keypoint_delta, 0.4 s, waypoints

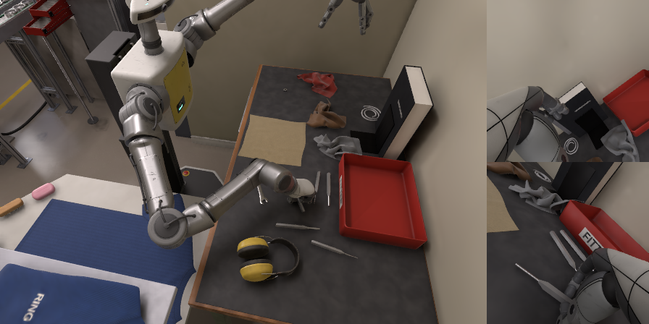R 194 895 532, 0 100 0, 96 0 27, 0, tips 18 39 122, 19 63 123, 7 47 74, -11 43 66. L 296 412 849, 0 100 0, -98 0 21, 104, tips 9 10 133, 25 -112 135, 6 -113 135, -11 -113 131. Base. Camera 1820, -1 78 62, 100 1 0

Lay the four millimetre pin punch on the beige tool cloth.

R500498500t500505499i501495498m500501499r500501498 L500500500500500500500500500 B500500500
